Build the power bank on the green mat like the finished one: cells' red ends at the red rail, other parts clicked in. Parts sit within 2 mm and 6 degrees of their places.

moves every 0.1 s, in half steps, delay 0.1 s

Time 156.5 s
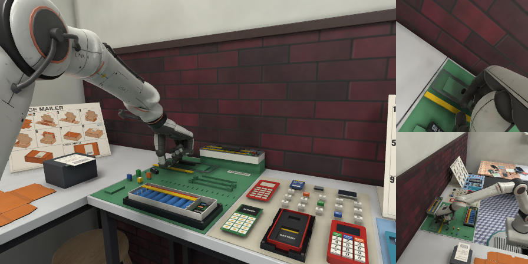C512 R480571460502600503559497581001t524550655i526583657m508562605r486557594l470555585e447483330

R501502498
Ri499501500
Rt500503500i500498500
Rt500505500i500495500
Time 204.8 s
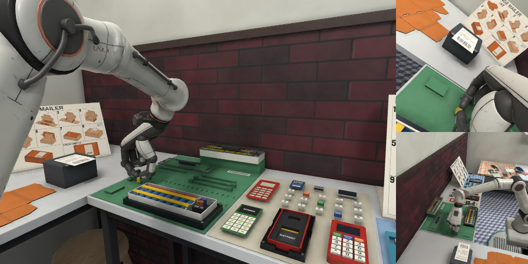C512 R456570435504600497418505557000t524553654i526580657m509562595r486558585l470558576e454482326

Rm500500496r499501496l500501497
R502490497
R502478497m500502498r500502498l500501498
R508464486
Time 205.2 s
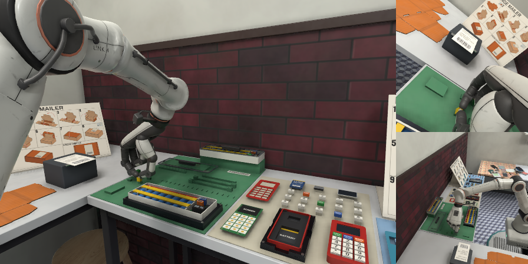C512 R457568435504600498418505557000t524553654i526580657m509562590r486559581l469559573e454481326

R522454471
R540460450500502500500m500501499r499502499
R557478427500504500500
R569492411
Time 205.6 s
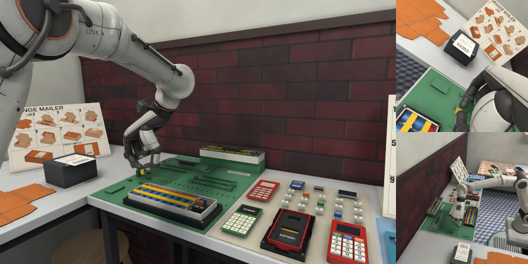C512 R464561425504600498419504558000t524553654i526580657m509564589r485561580l469560572e454477317

R577496402499504502500
R579498398
R579500394497502501500
R581500395497504498500
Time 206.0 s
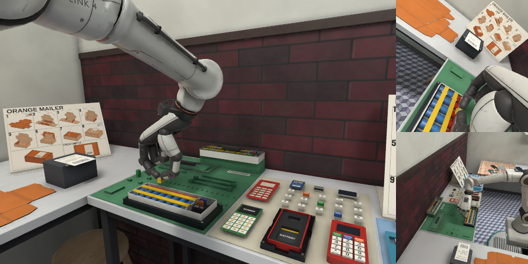C512 R481561403503600499420503560000t524553654i526580657m509564589r485561580l469560572e455472304

R580500397
R574500402496502500500
R568500413496504500500
R554504432
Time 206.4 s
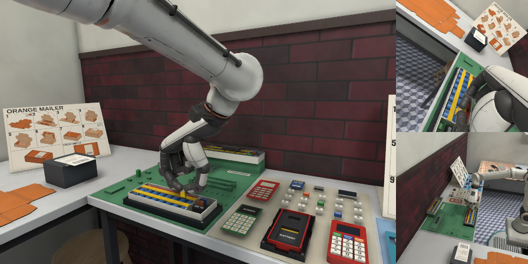C512 R497561383503600499422503562000t524553654i526580657m509564589r485561580l469560572e455470295

R534510455
R517512475
hold
R502500497
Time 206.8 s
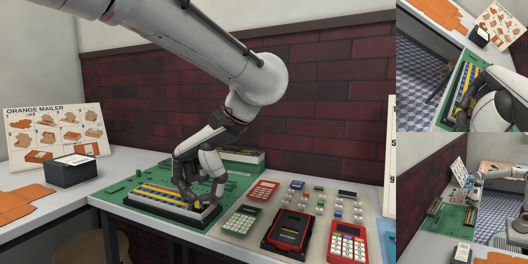C512 R502563376504600498422504562000t524553654i526580657m509564589r485561580l469560572e456470294

hold
hold
R498506499500502500500
R498512499498504499500
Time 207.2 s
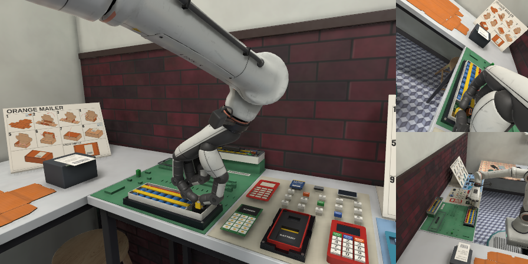C512 R502563376504600498422504563000t524553654i526580657m509564589r485561580l469560572e456470295

R500516500
R500518500500502500500
R501516498
R499510497t501505498i501495498
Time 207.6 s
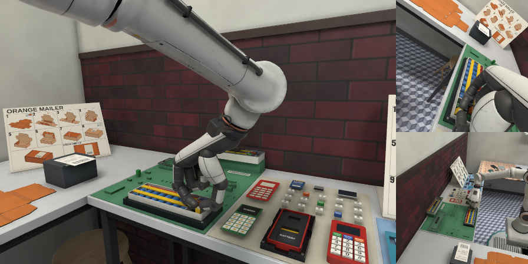C512 R502567376504600497423505564000t524553654i526580657m509564589r485561580l469560572e456470295

Rt500502499i500498499
Rt500499500i500501500
Rt500498500
Ri500502500
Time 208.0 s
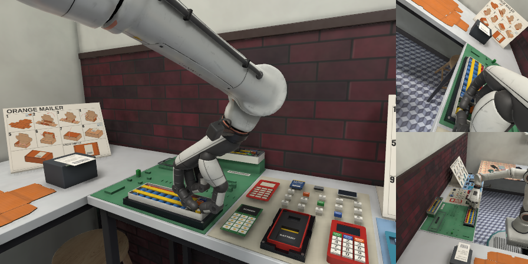C512 R502568376504600497423505564000t524552654i526580657m509564589r485561580l469560572e456470295

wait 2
Rt500498501
hold
Rr501500500l499500500
hold
R501498498t501497501i500501500
R501486498502502501500
R499476497502508501500t500497501r499500500l501500500
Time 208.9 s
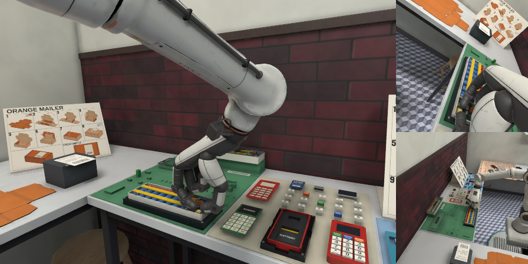C512 R502567376504600497424505565003t525549655i526583657m509564589r486561580l468560572e456470295

R500476496502526501500t499500500i499501500m500498506r499499502l501500502
R502486492502544501500t499501500m500497510r500495505l502497505
R505492489503560502500m500498511r500497508l502497508
R504496486505570503500t500501500m500500503r500499505l501498505
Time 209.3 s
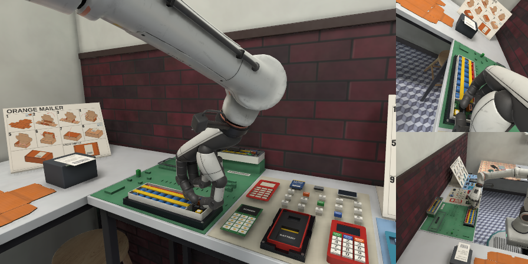C512 R503563375501600497447503585002t524549655i525584657m509561599r486557586l469557578e449468288

R502498485506576501500m500500503r500500503
R502498485507576500500m500500503r500500503l500500502
R502498485507572497500
R502498485507568497500m499500503r500500503l500500502
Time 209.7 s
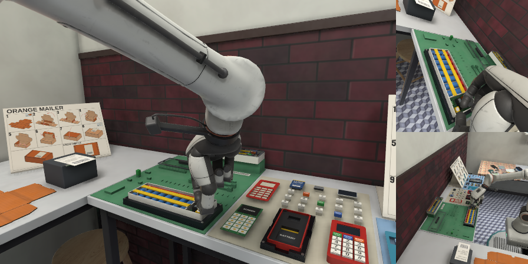C512 R503563372498600501501499600002t524549655i525584657m509561602r486557590l469556581e435467276

R500498488505558496500m499501503r500500503l501500502
R501498491503550495500r500500503
R500498493503544495500l501499502
R500498493502538497500
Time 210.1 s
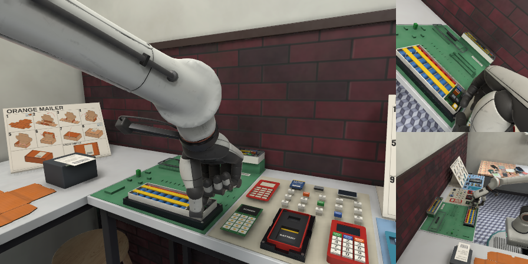C512 R504563370501600504540496592002t524549655i525584657m509561605r486557593l470556584e426469266

R499498494502530497500
R499498497501520498500
R501500498
R503500499499502497500
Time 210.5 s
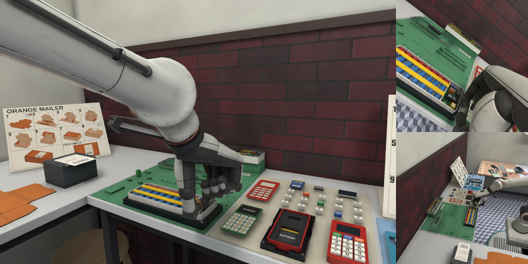C512 R504563370502600505554495584002t524549655i525584657m509562605r486557594l470555584e424470262

hold
R498500499500500500500
R500500500500496500500i500500499
R500498500500486500500i501500499
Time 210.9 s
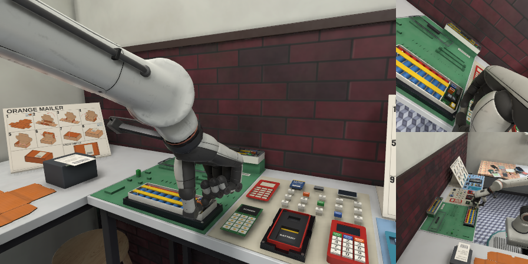C512 R504563370503600505553494584002t524549655i525584657m509562605r486557594l470555584e424470262

R501498503499476502500
R500500504496466502500
R500502507496460502500
R499500509499454502500i499500500
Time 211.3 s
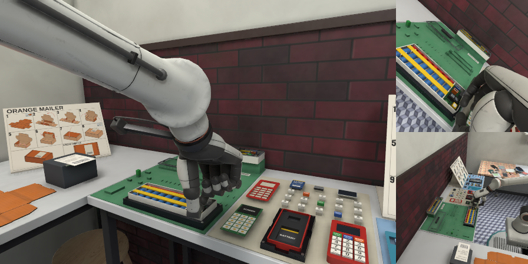C512 R504563371501600503531497595002t524549655i526584656m508562605r486557594l470555584e427469268

R499500509499448502500
R499498509496442502500
R498500511494436501500
R495500511494430501500
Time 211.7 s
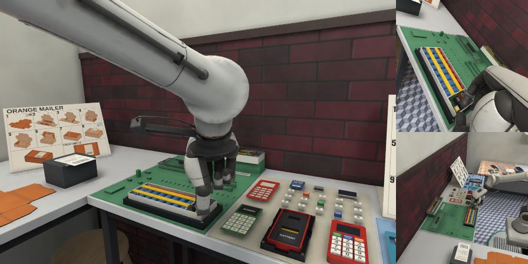C512 R503563373501600501488499599002t524549655i526585656m509562605r486557594l470555584e437467277

R495502511494426501500
R496500510494428501500
R496500510496430500500
R495500509496434500500
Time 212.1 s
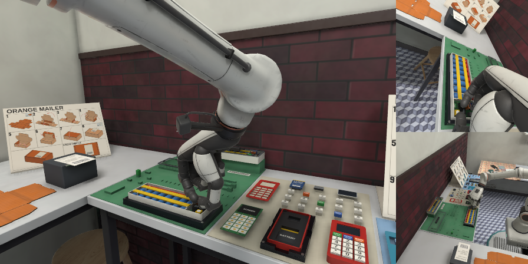C512 R502563375503600499438503579002t524549655i525585656m509562605r486557594l470555584e450468289

R496502507496448500500
R498504503496466500500
R497510501497484501500
R498518499
